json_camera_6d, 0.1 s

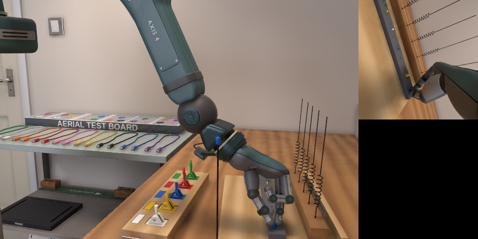R 174 179 638, 14 96 -25, 99 -12 11, 0, tips 15 38 124, 17 52 125, 7 44 68. Base. Camera 342, -1 -98 -19
{"arm": {"position": [0.174, 0.179, 0.638], "rotation": [-0.074, 0.259, 0.963, 0.987, -0.115, 0.107], "gripper": 0.000, "thumb": [0.015, 0.038, 0.124], "index": [0.017, 0.052, 0.125], "middle": [0.007, 0.044, 0.068]}, "base": [0.000, 0.000, 0.000]}

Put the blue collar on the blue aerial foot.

{"arm": {"position": [0.174, 0.173, 0.636], "rotation": [-0.074, 0.260, 0.963, 0.988, -0.115, 0.107], "gripper": 0.000, "thumb": [0.016, 0.042, 0.123], "index": [0.018, 0.047, 0.124], "middle": [0.007, 0.044, 0.066]}, "base": [0.000, 0.000, 0.000]}
